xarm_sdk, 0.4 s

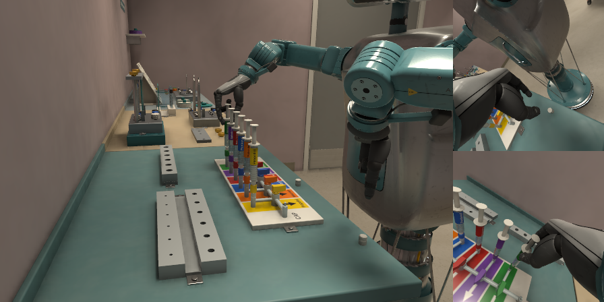R 467 -175 149, 5 26 -97, 99 9 7, 1, tips 16 36 124, 15 61 125, 7 45 63. L 268 273 113, 0 0 -100, 41 91 0, 16, tips 15 -25 125, 16 -69 125, 6 -43 74. Base. Camera 573 833 335, -10 -96 -26, -99 10 0
right.set_servo_cartesian([466.8, -174.6, 148.8, 175.7, -14.5, 96.5])
right.set_gripper_position(11)
right.move_thumb(15.6, 36.5, 123.6)
right.move_index(15.5, 60.8, 124.9)
right.move_middle(6.9, 44.6, 62.8)
left.set_servo_cartesian([267.5, 272.7, 112.5, 179.9, 0.1, 155.5])
left.set_gripper_position(138)
left.move_thumb(14.8, -25.3, 124.7)
left.move_index(15.5, -68.7, 125.1)
left.move_middle(6.0, -43.0, 74.2)
base.move(0.0, 0.0, 0.0)

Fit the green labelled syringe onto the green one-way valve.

right.set_servo_cartesian([466.4, -174.7, 143.8, 175.7, -14.5, 96.6])
right.set_gripper_position(0)
right.move_thumb(19.6, 68.5, 107.6)
right.move_index(22.5, 28.3, 107.9)
right.move_middle(6.9, 44.6, 62.7)
left.set_servo_cartesian([267.4, 272.7, 112.6, 179.9, 0.1, 155.5])
left.set_gripper_position(141)
left.move_thumb(15.0, -25.4, 124.7)
left.move_index(15.7, -67.9, 124.4)
left.move_middle(6.0, -43.2, 74.5)
base.move(0.0, -0.2, 0.0)
